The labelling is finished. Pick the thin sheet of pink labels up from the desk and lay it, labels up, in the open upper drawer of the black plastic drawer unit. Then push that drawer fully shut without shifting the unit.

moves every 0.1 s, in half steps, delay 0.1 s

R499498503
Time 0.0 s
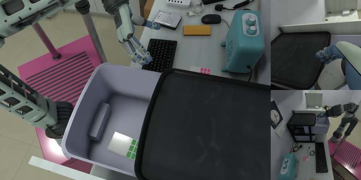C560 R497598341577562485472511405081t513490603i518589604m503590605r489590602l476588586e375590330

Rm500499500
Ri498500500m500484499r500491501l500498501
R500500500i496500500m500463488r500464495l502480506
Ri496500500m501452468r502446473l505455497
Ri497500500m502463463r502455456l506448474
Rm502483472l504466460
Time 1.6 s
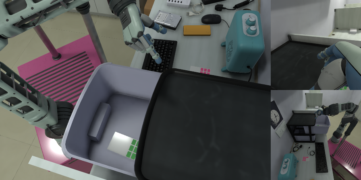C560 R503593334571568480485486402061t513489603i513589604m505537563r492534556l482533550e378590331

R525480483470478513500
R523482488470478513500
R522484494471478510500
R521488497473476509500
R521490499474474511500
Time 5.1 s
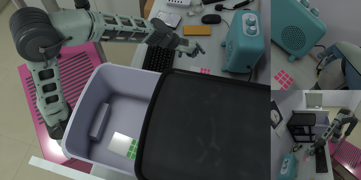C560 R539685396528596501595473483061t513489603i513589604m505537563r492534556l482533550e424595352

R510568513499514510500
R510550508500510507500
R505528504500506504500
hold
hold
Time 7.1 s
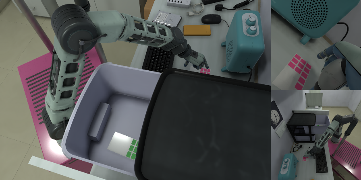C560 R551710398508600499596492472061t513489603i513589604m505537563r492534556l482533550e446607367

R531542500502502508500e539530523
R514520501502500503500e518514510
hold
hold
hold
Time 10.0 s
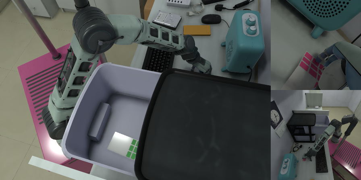C560 R556720398501600500596499471049t512496604i512578605m505537563r492534556l482533550e452612370

Ri500494500
Ri500493501
Rt500503501i500493501
R497506499
R497504499i501499500
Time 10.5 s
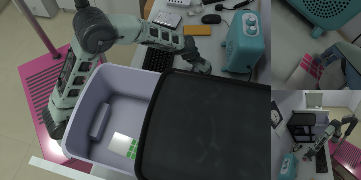C560 R556720398501600500596499471047t512496604i512575605m505537563r492534556l482533550e452612370

Rt501507501i501496500m500500499r500500499
Rt501511501i501492500m500500497r500500498l501500498
Rt501512501i501491500r500500497
Rt501514501i501490500m500500497
Rt501515500i501490499m500500497r500500498l500500498
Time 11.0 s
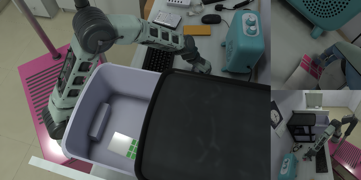C560 R556720398501600500596499471041t513499605i513570605m505537560r492534553l482533549e452612370

Ri500493500r500500498
Rt500512500m500500497r500500498l500500498
Rt501512500i500498500r500501498
R500504500t500511500i500497500l500501499
Rt500511499i500496499l500501499
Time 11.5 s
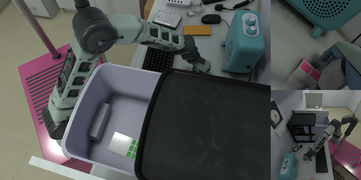C560 R556720398501600500596499471031t513506605i513562605m505537556r492534551l482533546e452612370

Rt500511499
Rt500511499i500496499
Rt500510500i500496500
Rt501510500i501495500
Rt501511499i501495499r500501499l500500499
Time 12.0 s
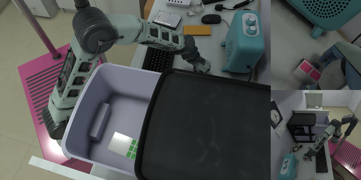C560 R556720398501600500596499471021t512513604i513556604m505537556r492534550l482534546e452612370

Rt501513498i501493498m500501499
Rt501514498i500493499m500501498r500501498l500501498
Ri500494499
R500502500t501510498i500495499m500500498r500501498
Ri501494498
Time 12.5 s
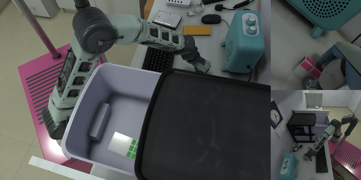C560 R556720398501600500596499471004t513526603i514548603m505538554r492536548l482535544e452612370

Rt500505499i501494498l500500499
hold
Rt500505499
Ri500495499
Rt500506499
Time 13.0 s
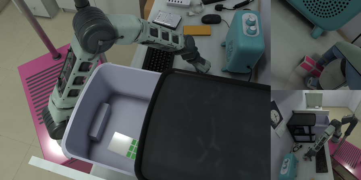C560 R556720398501600500596499471002t513527603i514546602m505537553r492536547l481535543e452612370

hold
Rt501505499i501496499
hold
R497496499
R497494499t500504499
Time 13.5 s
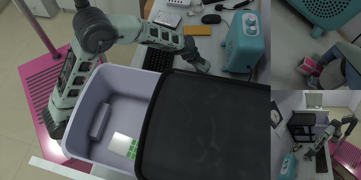C560 R556720398501600500596499471000t513529603i515544603m505537553r492536547l481535543e452612370

R500488500t500503500
R500484500
R498478501i500498500
R498474501
R498470501t501503499
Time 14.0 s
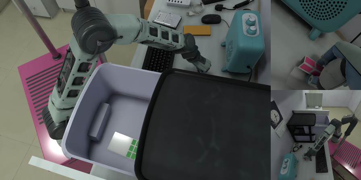C560 R556716398501600500596499471000t513530603i515543603m505537553r492536547l481535543e451611368

R499466498t500504499i500496499
R498466501e487490494
R498470501
R498480501t501504499
Rt501505499
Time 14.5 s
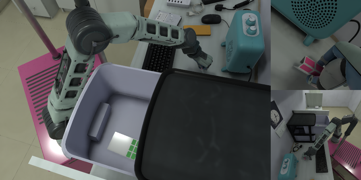C560 R556709398501600500596499471000t513530603i514542603m505537553r492536547l481535543e449608366

R498496501
hold
Ri501496499
R495484499500498496500
R490464494500494488500
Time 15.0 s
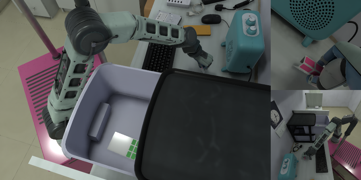C560 R556708398501600500596499471000t513531603i515542604m505537553r492536547l481535543e448608365

R482440490500490481500i501495498
R477422486499486475500
R473408481497484472500
R470398476498486469500e412460473
R467398473498486469500
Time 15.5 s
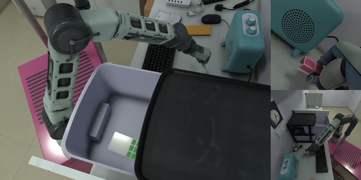C560 R552689394523597500596478482000t513531604i515542604m505537553r492536547l481535543e429598359

R466398474499488470500
R465396469497490472500
R464398470497492472500
R463400466496494474500
R462402464497496476500
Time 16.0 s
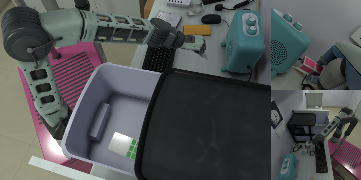C560 R543661386548588501587452492000t513531604i515542604m505537553r492536547l481535543e409591344

R459404462496498477500
R458406460495500480500t502506498
R456408457497500483500
R452408452498502485500e435502434
R449414449498506489500
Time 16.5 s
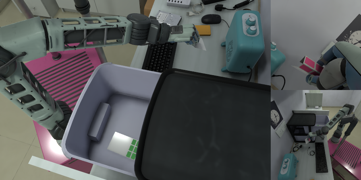C560 R532635374564577499577436495000t514531603i515542604m505537553r492536547l481535543e390589327

R447420450497508495500
R443422443497510499500
R441426440499510503500e441514440
R438434435501512509500e446518437
R435444434502514515500e452520440
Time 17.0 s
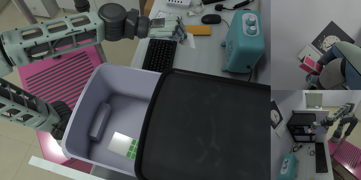C560 R517615358565576493575435489000t514531603i515542604m505537553r492536547l481535543e374593311

R431452432503514521500e458522441
R430464430505512527500e466522443
R432476429505512532500e475522447
R434486432505510536500
R442494442506508538500
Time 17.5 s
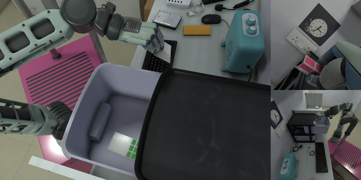C560 R498606339544589491587455478000t514531603i515542604m505537553r492536547l481535543e365598296

R445500442509506539500
R450508451508504537500
R451512450508504537500
R457514456507502535500
R463514461508502533500
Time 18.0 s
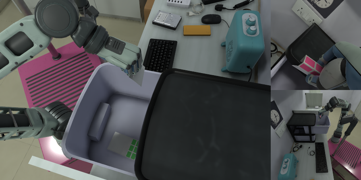C560 R482608324510599498595490472000t514531603i515542604m505537553r492536547l481535543e364601289

R471514471506502526500
R478512478504500519500
R487506489504500511500
R495502496
hold
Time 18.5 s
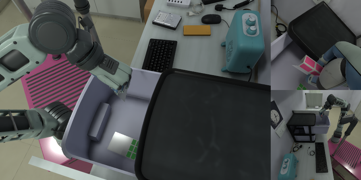C560 R475611318492600503596509472000t514531603i515542604m505537553r492536547l481535543e364602287

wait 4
R500498504
hold
hold
hold
R497516502501500506500
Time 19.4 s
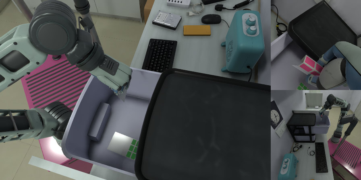C560 R476611318492600503596509472000t514531603i515542604m505537553r492536547l481535543e364602287

R491532501503500512500
R487544501503500517500e504504488
R482552501505500520500e513510471
R482564501508500525500e523514461
R482570501508500530500t501505499i500495498e522510471
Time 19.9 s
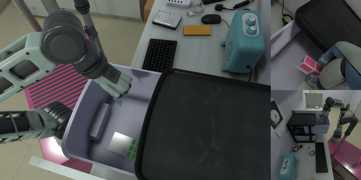C560 R472622318478597507593523473000t514531603i515542604m505537553r492536547l481535543e367604282

R480578502509500534500e521504481
R479580503511500533500e529512466
R480580502510500532500e529514462
R482576501507500528500e522508478
R486566504506500522500
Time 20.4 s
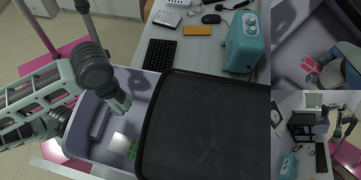C560 R466643318450586515582552476000t514531604i514541603m505537553r492536547l481535543e373607275

R489558504506500518500
R495546503503500510500
R501536502500500504500
R507528500
R511522498499500498500
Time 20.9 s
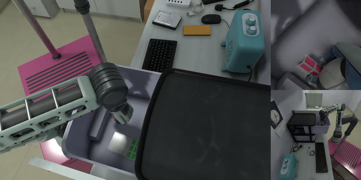C560 R464657318441579517576562478000t514531604i514541603m505537553r492536547l481535543e375606274

R514520496498500492500
R515518498497500488500
R515514498495500484500
R513512499493500481500
R511510498495500480500
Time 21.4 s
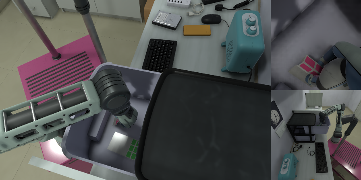C560 R468662317449584515581554476000t514531604i514541603m505537553r492536547l481535543e374607274

R508508498495500480500
R506504499494500482500
R505502501495500487500
R504500502498500492500
hold
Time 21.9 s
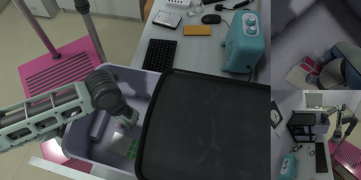C560 R471664316462592511588539474000t514531604i514541603m505537553r492536547l481535543e370608273

hold
hold
R501500502499500498500t500503499i501497499
R501500502499500494500t500501500i500499500
R501498502498500492500t500499500i500501500
